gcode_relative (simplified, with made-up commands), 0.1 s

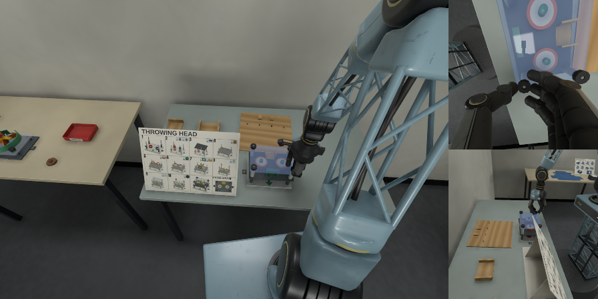R 461 -160 972, 0 1 -100, 91 -41 -1, 22, tips 0 -22 175, 30 16 176, 0 23 178, -30 15 176. Base. Camera 15 195 1713, 61 -8 -79, -12 -99 0

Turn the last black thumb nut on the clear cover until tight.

G91 G1 X0.2 Y0.0 Z0.3 A-0.2 B0.0 C-11.3 S7.3
